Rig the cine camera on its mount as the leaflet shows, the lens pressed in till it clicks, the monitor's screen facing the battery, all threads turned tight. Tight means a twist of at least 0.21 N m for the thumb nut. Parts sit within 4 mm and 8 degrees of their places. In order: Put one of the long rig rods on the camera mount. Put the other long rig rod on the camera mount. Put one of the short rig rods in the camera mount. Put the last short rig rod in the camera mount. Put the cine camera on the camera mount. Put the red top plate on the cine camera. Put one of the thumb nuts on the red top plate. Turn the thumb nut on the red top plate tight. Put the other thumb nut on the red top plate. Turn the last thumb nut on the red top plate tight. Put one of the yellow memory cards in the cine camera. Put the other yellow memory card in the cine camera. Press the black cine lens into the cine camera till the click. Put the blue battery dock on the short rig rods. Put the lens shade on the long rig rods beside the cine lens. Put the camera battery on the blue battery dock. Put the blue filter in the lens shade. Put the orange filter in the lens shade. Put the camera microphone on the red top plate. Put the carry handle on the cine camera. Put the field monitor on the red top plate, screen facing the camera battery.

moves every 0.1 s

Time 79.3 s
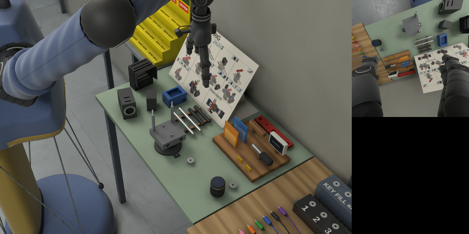C545 R516740555499600500480499598152t500408677i515590678m485590678e458634463

R499499501t500501500i500499500m500499500
R499500501t500509500i500491500m500491500
R498502501t500512500i500488500m500488500
Rt500511499i500489499m500489499
Rt500508499i500490499m500490499
R499499501t500506500i500489500m500489500
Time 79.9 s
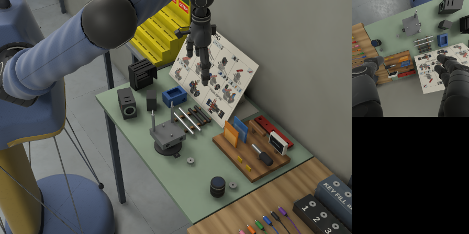C545 R516741555499600501480499598130t500422676i515575678m485575678e459635462

Rt500506500i500488500m500488500
Rt500506500i500488500m500488500
Rt500507500i500488500m500488500
R498498501t500508500i500488500m500488500
R497497502t500509500i500488500m500488500
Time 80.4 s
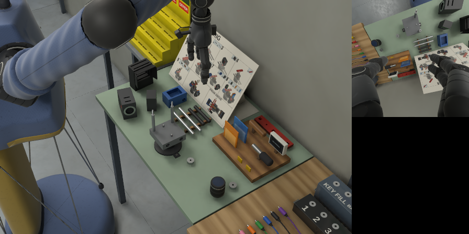C545 R516741555499600501480499598102t500432677i515557678m485557678e459635462

Rt500509500i500488500m500488500
Rt500509500i500488500m500488500
Rt500509500i500488500m500488500
Rt500510500i500488500m500488500
Rt500510500i500488500m500488500
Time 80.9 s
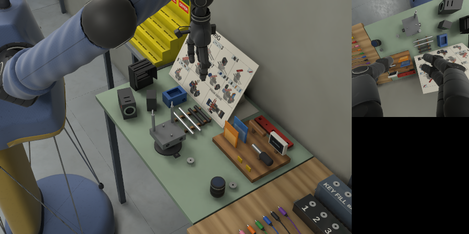C545 R515741556499600501480499598070t500447677i515539678m485539678e459635463

Rt500512500i500488500m500488500 B499498500
Rt500512500i500495500m500495500 B497491500
Rt500512500i500495500m500495500 B495481500
Rt500512500 B492472500
Rt500502499 B489464500
